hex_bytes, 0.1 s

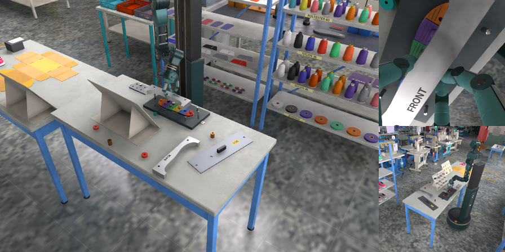R -122 1085 1712, 1 100 1, 60 -1 80, 21, tips 0 -45 153, 5 3 150, -5 3 151. Base. Camera 1204, -1 62 78, 100 1 0

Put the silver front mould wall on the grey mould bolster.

7698D5826800800800B89800800800800800800800800800800800800
